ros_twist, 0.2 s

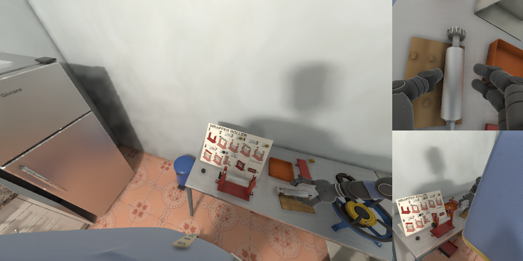R 645 -412 62, 10 55 -83, 93 24 26, 52, tips 0 -38 177, 15 36 178, -15 37 178. Camera 131 22 872, 66 28 -70, 38 -92 -1

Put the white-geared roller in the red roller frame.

twist: {linear: {x: -0.002, y: 0.004, z: -0.075}, angular: {x: 0.00, y: 0.00, z: 0.00}}
gripper: {position: 0.050}
thumb: {thumb_x: 0.000, thumb_y: 0.018, thumb_z: -0.007}
index: {index_x: 0.000, index_y: -0.010, index_z: -0.002}
middle: {middle_x: 0.000, middle_y: -0.010, middle_z: -0.002}
